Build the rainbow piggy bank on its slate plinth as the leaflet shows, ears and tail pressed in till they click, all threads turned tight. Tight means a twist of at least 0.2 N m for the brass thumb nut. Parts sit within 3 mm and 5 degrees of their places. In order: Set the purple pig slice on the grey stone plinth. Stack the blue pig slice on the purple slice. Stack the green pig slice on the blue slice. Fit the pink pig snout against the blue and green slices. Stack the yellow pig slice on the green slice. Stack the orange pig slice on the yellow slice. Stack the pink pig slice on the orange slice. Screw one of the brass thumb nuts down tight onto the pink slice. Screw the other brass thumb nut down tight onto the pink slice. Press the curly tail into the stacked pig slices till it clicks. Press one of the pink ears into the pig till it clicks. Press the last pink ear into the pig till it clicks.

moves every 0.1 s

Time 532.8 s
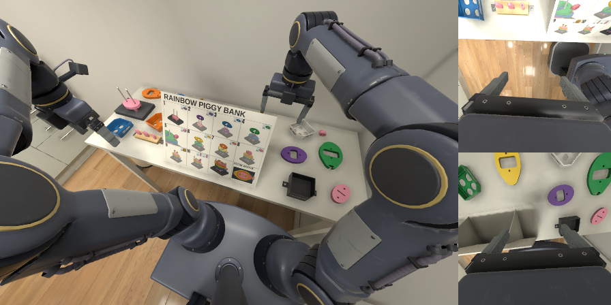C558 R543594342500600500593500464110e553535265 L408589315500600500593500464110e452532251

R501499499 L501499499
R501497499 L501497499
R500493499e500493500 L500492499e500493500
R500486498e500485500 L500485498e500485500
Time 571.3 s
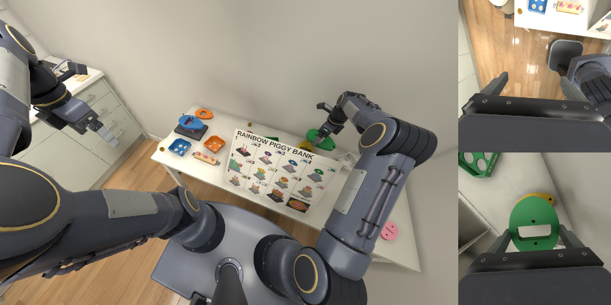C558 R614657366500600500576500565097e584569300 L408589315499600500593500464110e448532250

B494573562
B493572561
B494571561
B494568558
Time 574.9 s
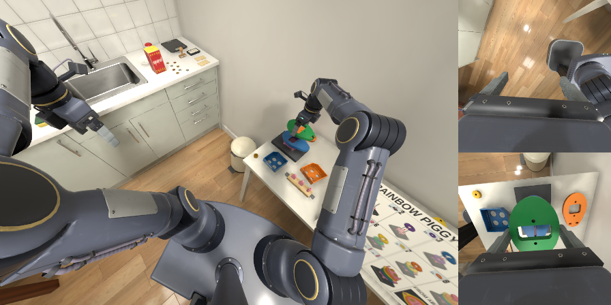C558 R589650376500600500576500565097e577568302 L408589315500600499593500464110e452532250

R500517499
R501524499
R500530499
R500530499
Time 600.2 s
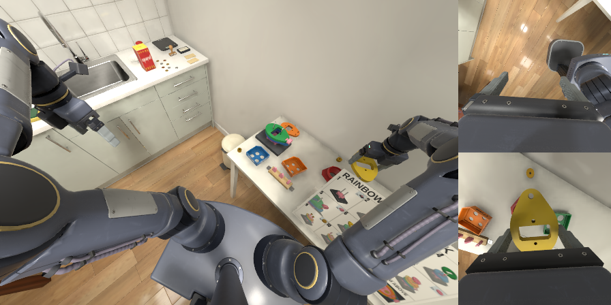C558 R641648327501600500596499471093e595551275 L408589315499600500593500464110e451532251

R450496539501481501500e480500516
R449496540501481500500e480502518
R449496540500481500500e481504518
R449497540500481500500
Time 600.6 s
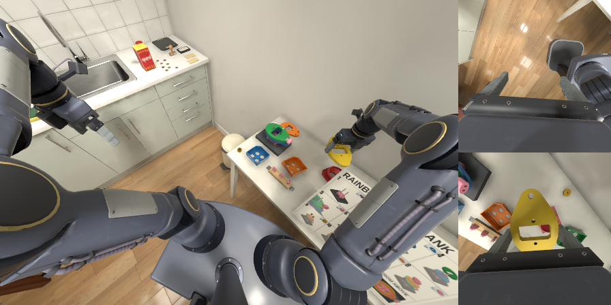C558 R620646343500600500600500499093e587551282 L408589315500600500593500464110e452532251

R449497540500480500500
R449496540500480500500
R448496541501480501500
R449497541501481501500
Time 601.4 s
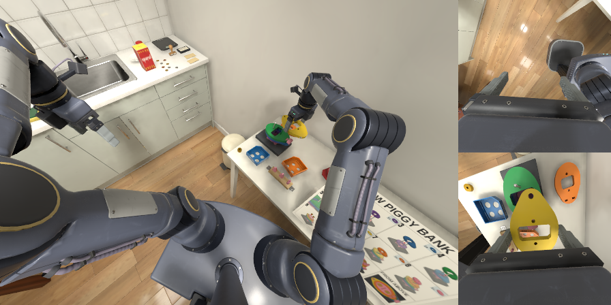C558 R579644376500600500587501550093e571566302 L408589315500600500593500464110e452532250

R460497531501484500500
R477498518501491500500
hold
hold
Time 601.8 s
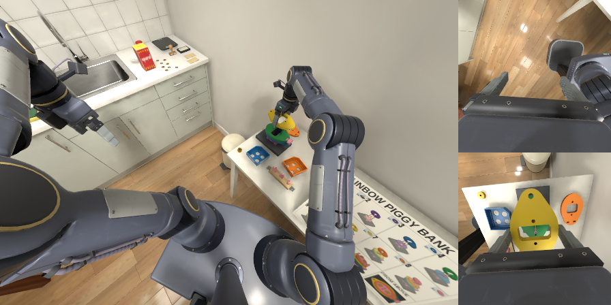C558 R566644386500600500576500565093e565574308 L408589315500600499593500464110e452532250

hold
R501499499500500500500
hold
R501505498
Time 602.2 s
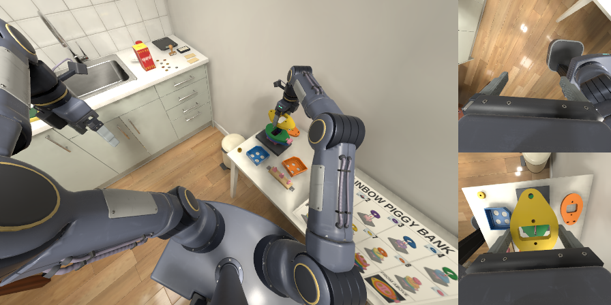C558 R566644386500600500576500565093e565575308 L408589315500600499593500464110e452532250

R501515498
R502518498500499500500
R501515498
R501512499
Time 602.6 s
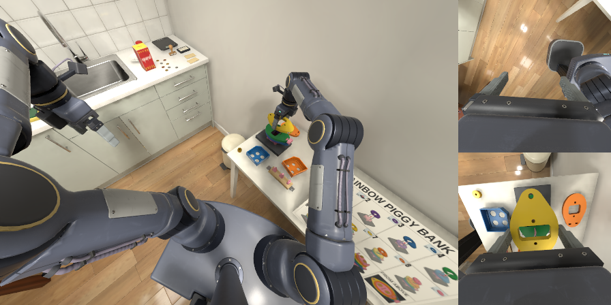C558 R566650386500600500576500565093e565576309 L408589315500600499593500464110e452532250

R500516499
R501522499
R501525498
R501523498
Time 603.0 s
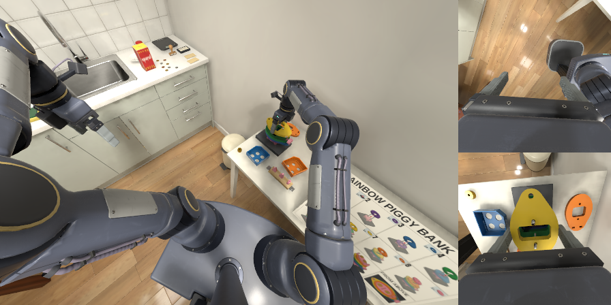C558 R566659386500600500576500565093e565579310 L408589315500600500593500464110e452532250

R500516499
R500509499
hold
hold
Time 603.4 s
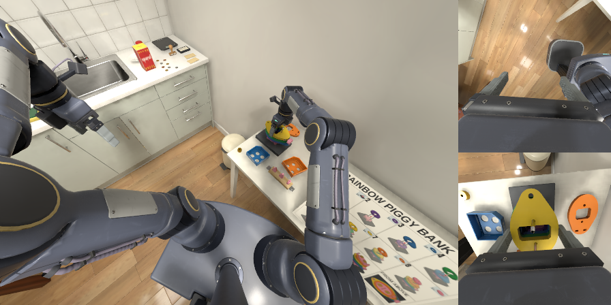C558 R566664386500600500576500565093e565581311 L408589315500600499593500464110e452532250

hold
hold
hold
R501499498
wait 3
R501500499500500500510
R501500499500500500509
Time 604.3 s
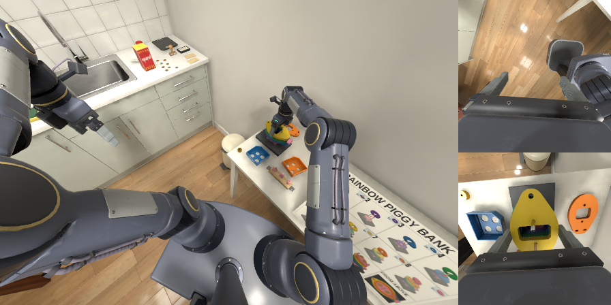C558 R566664386500600500576500565094e566581311 L408589315500600500593500464110e452532250

hold
hold
hold
hold
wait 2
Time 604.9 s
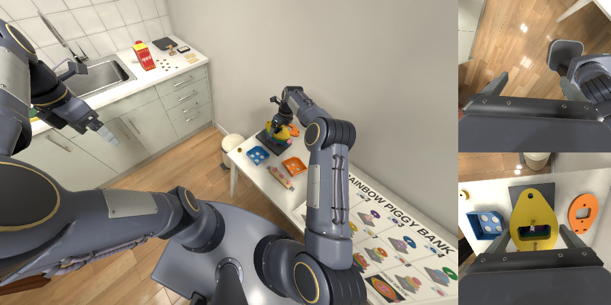C558 R566664386500600500576500565102e566581311 L408589315500600499593500464110e452532250

R505481493500503500500 L510509513500492500460
R512464487500508500500 L520520527500483500460
R524458476501515500500 L527527537500477500460
R533467464500521500500e513457472 L530529540500475500500
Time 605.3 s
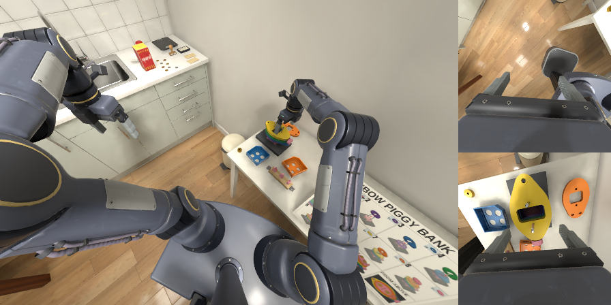C558 R571653381500600501583500556102e568571306 L414596325500600499599500483103e450531255

R541475457500525500500e514458468 L531530542501474500460
R544483454499527500500 L532531543501473500460
R545489453499528500500 L531530543501473500460
R545491453500528501500 L531531543500474500469
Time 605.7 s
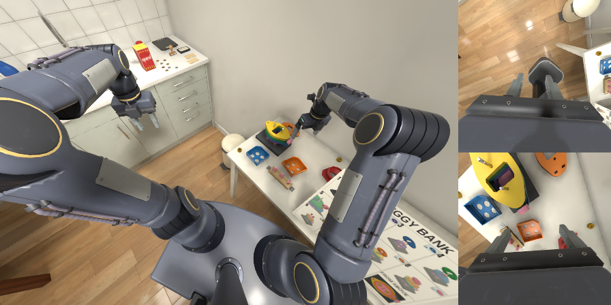C558 R591645361500600500599500516102e575555292 L429611346500600499597501526038e442532269

R544492453500528500500 L531531543501474500500
R545492453499528500500 L531531543501474500500
R545491453499528500500 L531531544501473500500
R546491453500528500500 L531531545501473500500
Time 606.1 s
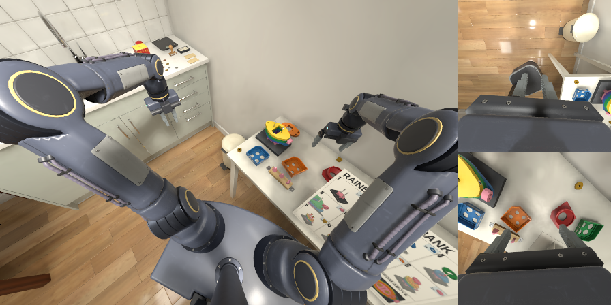C558 R610642342500600500597500476102e581547279 L441624364500600499580501560029e432537289

R544492454500527500500 L531530544501474501500
R545492453500528500500 L531531544501473501500
R545492453499528500500 L531531543501473500500
R544492453499528500500 L530530543501474500500
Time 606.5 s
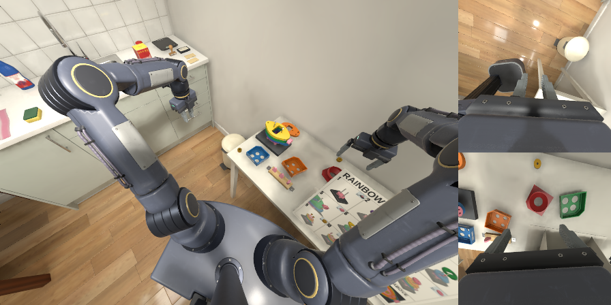C558 R626639325500600500582500443102e586543269 L452635380500600499556501583029e430547312

R538493459500524500500e507497488 L527527539501477500500e512528544
R530494468500519500500 L521522531501481501500
R518496480500512500500 L512513519501488500500
R507498493 L504504507
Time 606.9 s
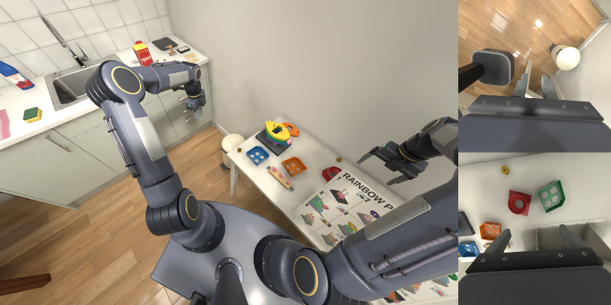C558 R639637312500600500563501422102e588542264 L461645394500600499531501595029e435557326

hold
hold
hold
hold
R499500499 L499498498
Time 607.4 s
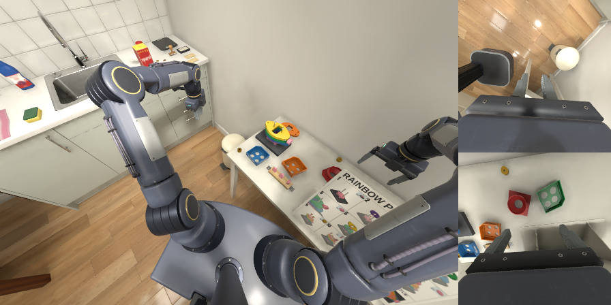C558 R640637312500600500563500422102e588542264 L461645394500600499531501595029e435557326

hold
hold
R500499500
hold
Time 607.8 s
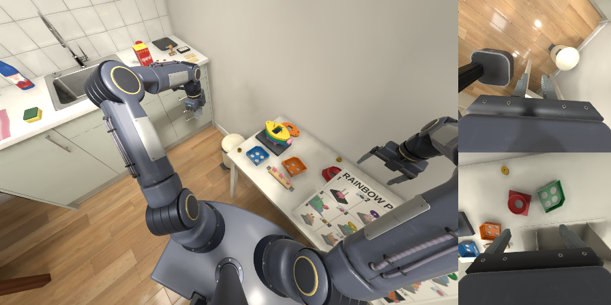C558 R639637312500600500563500422102e588542264 L461645394500600499531501595029e435557326

hold
B501499497
B502495486
L500499499 B504489471
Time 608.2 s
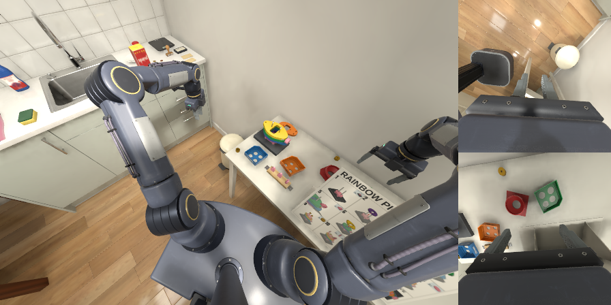C558 R640637312500600500563500422102e589542264 L461645394500600499531501595029e436557326

B506483457
B508478445
B509474435
B509472429
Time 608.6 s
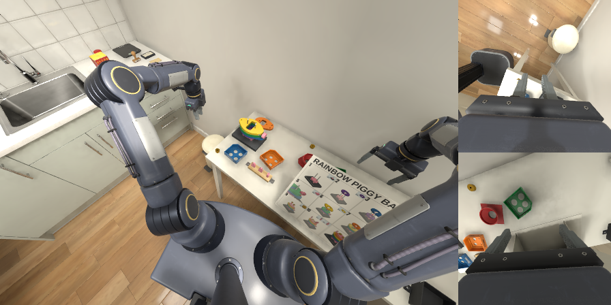C558 R640637312500600500563500422102e588542264 L461645394500600499531501595029e435557326

B509471424
R500500498 B509472426
B509473431
B508476439
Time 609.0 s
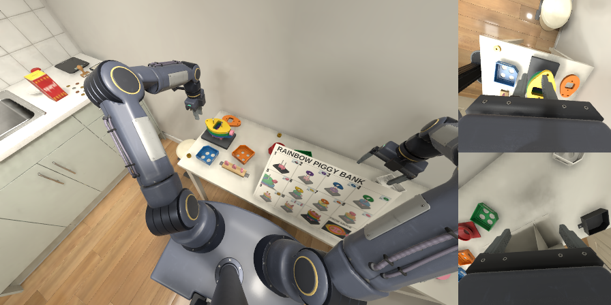C558 R639637312500600500563500422102e586542266 L461645393500600499531501595029e431556324

B507480450
B505485462
B503491477
hold
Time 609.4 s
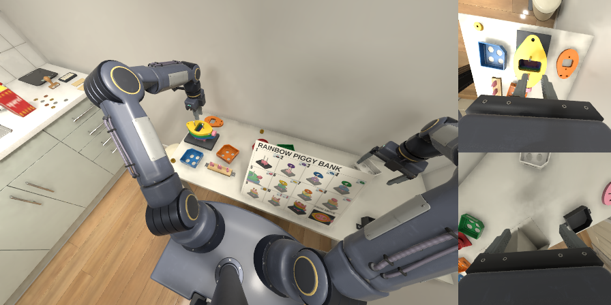C558 R639637312500600500563501422102e587542265 L460644394500600499531501595029e434556326

hold
hold
hold
hold
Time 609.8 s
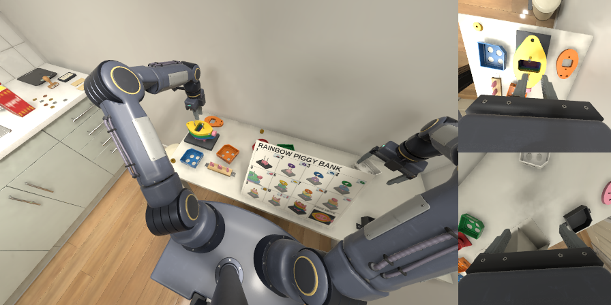C558 R639637312500600500563500422102e588542264 L461645394500600499531501595029e435556326

hold
hold
L504510510
L509522522
